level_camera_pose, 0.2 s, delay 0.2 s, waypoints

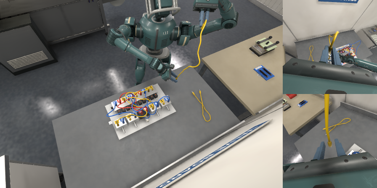R 258 846 614, 78 62 -11, -14 0 -99, 32. L 326 467 686, -7 57 -82, -100 0 8, 11. Base. Camera 1955, 1 87 50, 100 -1 0
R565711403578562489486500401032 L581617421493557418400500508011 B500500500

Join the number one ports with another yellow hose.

R564711403578562490486501401000 L582617421493558419400500508000
